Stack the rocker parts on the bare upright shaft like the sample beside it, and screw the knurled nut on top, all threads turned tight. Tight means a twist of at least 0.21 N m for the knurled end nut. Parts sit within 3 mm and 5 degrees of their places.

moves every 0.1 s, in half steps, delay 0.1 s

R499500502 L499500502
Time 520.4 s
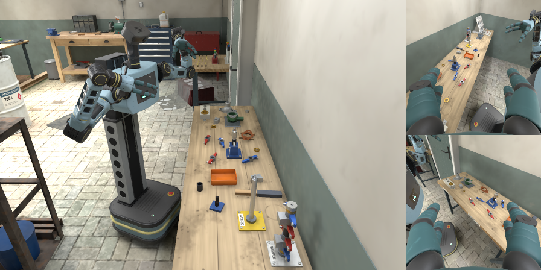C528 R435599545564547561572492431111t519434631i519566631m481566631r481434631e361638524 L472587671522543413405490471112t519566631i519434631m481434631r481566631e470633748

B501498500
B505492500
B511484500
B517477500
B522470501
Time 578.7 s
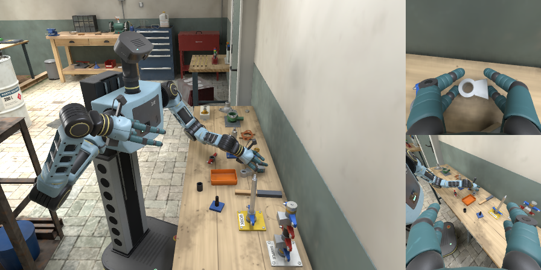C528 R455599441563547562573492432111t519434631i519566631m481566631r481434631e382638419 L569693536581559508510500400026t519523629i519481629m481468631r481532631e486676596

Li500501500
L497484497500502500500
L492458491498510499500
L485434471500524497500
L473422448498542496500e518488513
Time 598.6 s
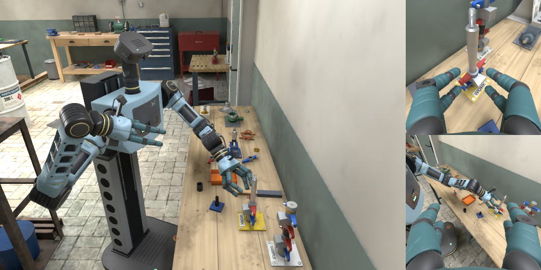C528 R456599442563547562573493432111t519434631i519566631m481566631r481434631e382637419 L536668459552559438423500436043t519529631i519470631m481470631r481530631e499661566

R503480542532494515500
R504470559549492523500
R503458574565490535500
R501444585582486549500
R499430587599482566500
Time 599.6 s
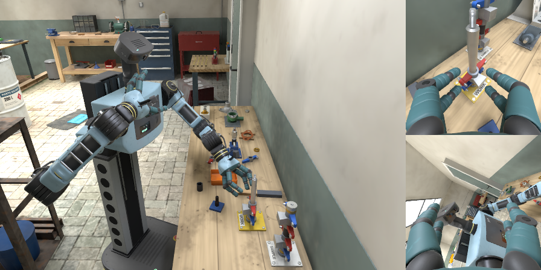C528 R458571467527481594521597514111t519434631i519566631m481566631r481434631e383628417 L536668459552559438423500436043t519529631i519470631m481470631r481530631e499660566

R601402444661446675500e507476495
R637428402674442681500e507480495
R666472369685440683500e507484495
R682530350695440681500e504488495
R680594352705444676500e508492497
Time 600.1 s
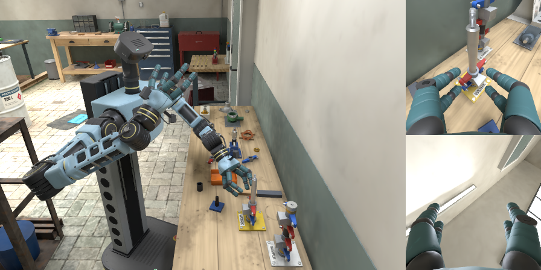C528 R483556449553436556427499568111t519434631i519566631m481566631r481434631e384623416 L536668459552559438423500436043t519529631i519470631m481470631r481530631e499660566

R656644368707454665500
R618664393697468646500e514506496
R575652419672486625500e525516495
R538626443647498605500
R512600465626504593500
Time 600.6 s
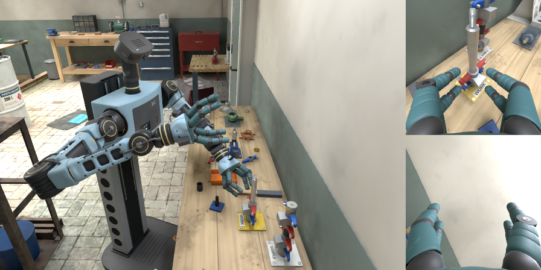C528 R512587422599489508494412453111t519434631i519566631m481566631r481434631e387623415 L536668459552559438423500436043t519529631i519470631m481470631r481530631e499660566

R492584488608506583500
R479572509594506578500
R469562524581506572500
R465550531567506566500
R461540533554506557500
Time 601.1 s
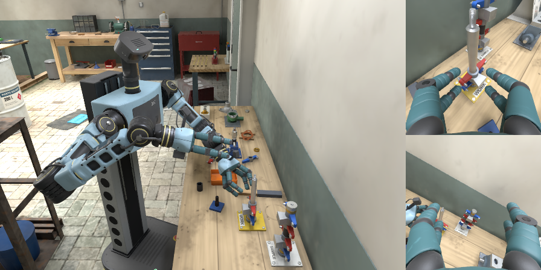C528 R509604423592537513526469409111t519434631i519566631m481566631r481434631e394624414 L536668459552559438423500436043t519529631i519470631m481470631r481530631e499660566

R463530531542506549500
R467522527531504540500
R473514522522502532500
R481508516514502520500
R489504509506502511500
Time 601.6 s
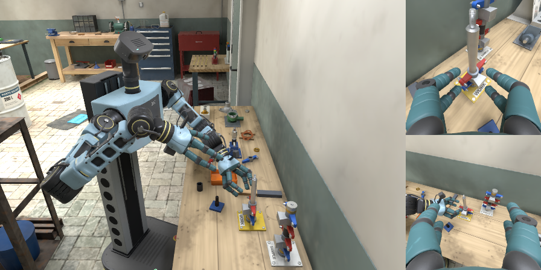C528 R502609428579557522528498404111t519434631i519566631m481566631r481434631e398624413 L536668459552559438423500436043t519529631i519470631m481470631r481530631e499660566

hold
hold
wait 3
R499498504
R498496506
hold
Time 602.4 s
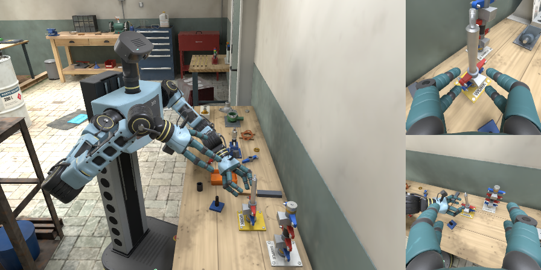C528 R502609428578559522527500404111t519434631i519566631m481566631r481434631e399624413 L536668459552559438423500436043t519529631i519470631m481470631r481530631e499660566

hold
hold
R495524530499488502500t500504500i500495500m500495500r500505500 L510498535503506503500
R493552560499476502500t500512500i500488500m500488500r500512500 L519498569503514505500
R492580588499466502500t500512500m500488500r500512500 L531498606506522505500
R492592604499460504500t500511500i500489500m500489500r500511500e478512504 L536498626505526504500e530500624
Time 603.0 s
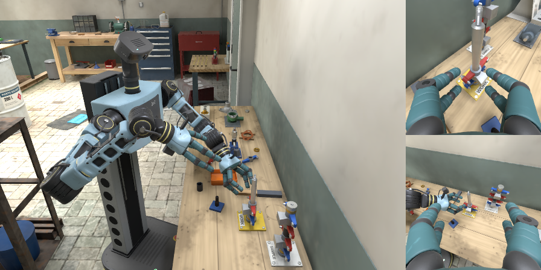C528 R501613432576559526532500405107t519438631i519562631m481562631r481438631e397624413 L537668463549560437421500438043t519529631i519470631m481470631r481530631e500661570

R490600610499456504500t500511500i500489500m500489500r500511500e488518505 L540500635503528503500e526492638
R487604610499454504500t500511500i500489500m500489500r500511500e502528504 L540500637502528501500
R486606612499454504500t500511500i500489500m500489500r500511500 L537502638500528500500
R486604612497454503500t500511500i500489500m500489500r500511500 L537502635498526499500
R487604613497456503500t500511500i500489500m500489500r500511500 L533502621498520499500
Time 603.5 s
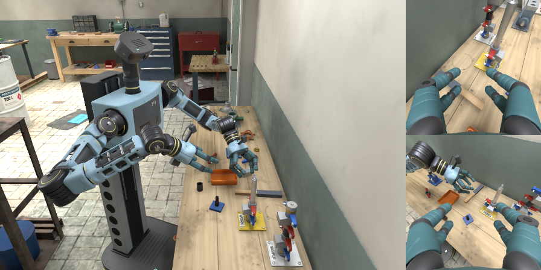C528 R499636457562561549562500421070t519458631i519544631m481544631r481456631e395631414 L545668493534562429410500456043t519529631i519470631m481470631r481530631e504659604

R487604613497456503500t500511500i500489500m500489500r500511500 L527500600498516499500
R486604615497456503500t500505500i500489500m500489500r500511500 L518500565
R486604612497456503500t500505500i500495500m500495500r500505500
R486604612499456502500t500504500i500495500m500495500r500505500
R485602609499456502500t500508498i500491498m500491498r500509498
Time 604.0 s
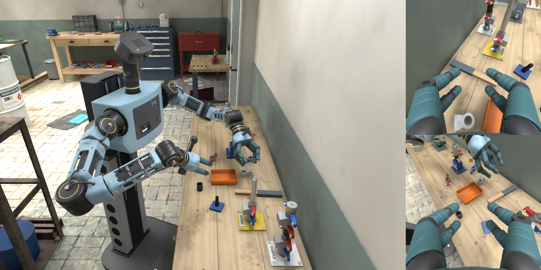C528 R496658481543563565584500445045t519469631i519531632m481531632r481469632e405645418 L549669509529561426407500464043t519529631i519470631m481470631r481530631e502656616

R487590597499462502500t500501499i500498499m500498499r500502499
R490572582499468502500t500500499i500499500m500499500r500501500 L499498502
R492546552t500498501
R495522527498490499500
hold
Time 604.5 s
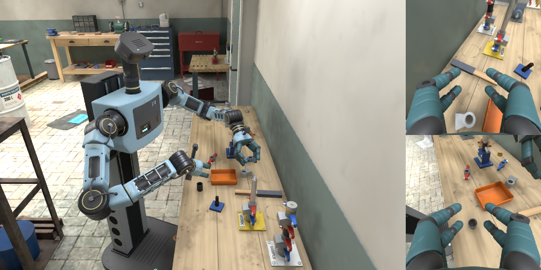C528 R494674498526564572594500466039t519472631i519528631m481528631r481472631e413654424 L550669509529561426407500464043t519529631i519470631m481470631r481530631e502655616

hold
R498500499500500500500
hold
hold
hold
hold
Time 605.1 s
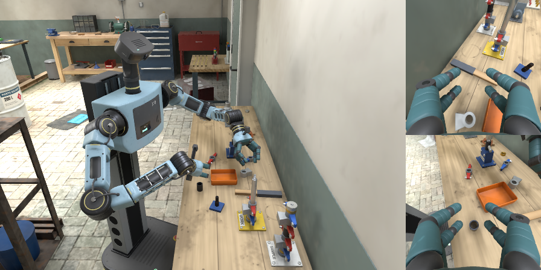C528 R493675498525564572594500467040t519472631i519528631m481528631r481472631e413655424 L550669509529561426407500464043t519529631i519470631m481470631r481530631e502655616

hold
hold
R498498499 L498500499
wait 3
R497500500
hold
R499504502
R500522506
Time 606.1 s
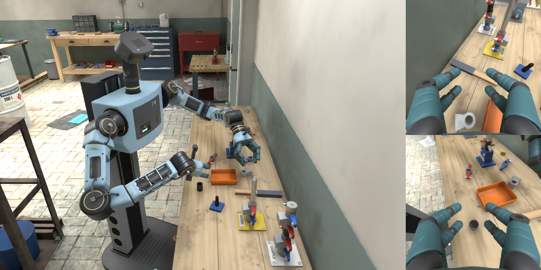C528 R493675498526564572594500467040t519472631i519528631m481528631r481472631e412655424 L550669509529561426407500464043t519529631i519470631m481470631r481530631e502656616

R502544510
R502564513
R504572514
R502566510
R500554506t500506500i500493500m500493500r500506500
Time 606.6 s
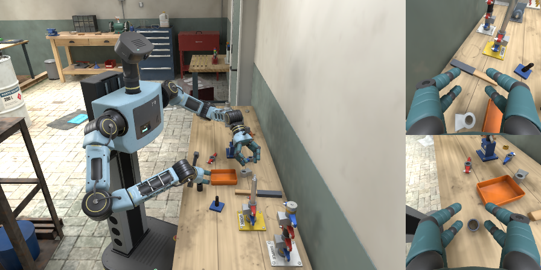C528 R494687500525564573594500467040t519472631i519528631m481528631r481472631e412659427 L550669509529561426407500464043t519529631i519470631m481470631r481530631e502656616

R499534502t500512500i500487500m500487500r500513500
R499520502t500512500
Rt500503499i500495499m500495499r500505499
R499506502t500505498i500492497m500491497r500509497
Rt500507497i500488495m500485494r500515494
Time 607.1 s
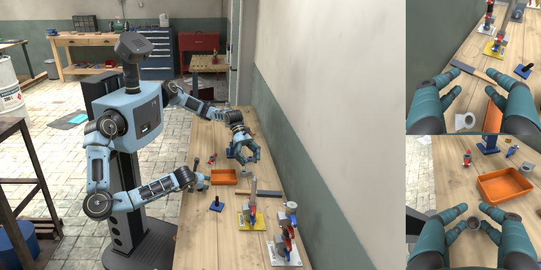C528 R495691501525564572594500467018t519482631i519517631m481519631r481480631e411660428 L550669509529561426407500464043t519529631i519470631m481470631r481530631e502656616

R497502500t500509496i500486494m500483493r500517493
Rt500506498i500490496r500516494
Ri500495498m500484494
hold
Ri500499500
R503484497500502500500
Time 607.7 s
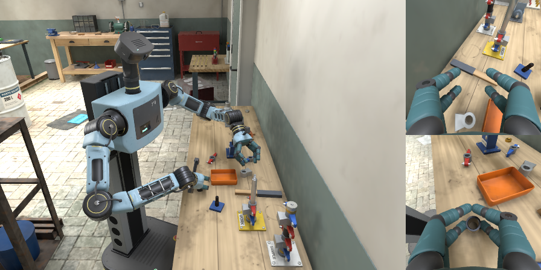C528 R494692500525564572594500467000t519491628i519505626m481518631r481481631e411660428 L550669509529561426407500464043t519529631i519470631m481470631r481530631e502656616

R509456489500506500500
R522424471500514500500
R539402452500522500500
R553390435500532500500
R565388424500538500500
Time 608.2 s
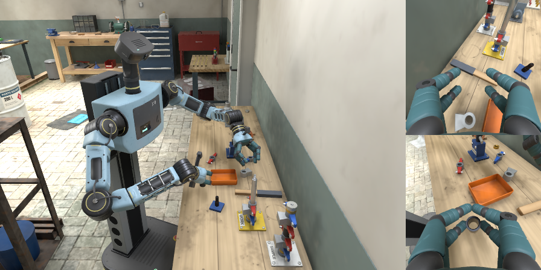C528 R501677493533564569590500456000t519491628i519505626m481518631r481481631e413655425 L550669509529561426407500464043t519529631i519470631m481470631r481530631e502656616

R569392420500542500500
R573394418500544500500
R575396419500544500500
R576396418500546500500
R579398418500546500500
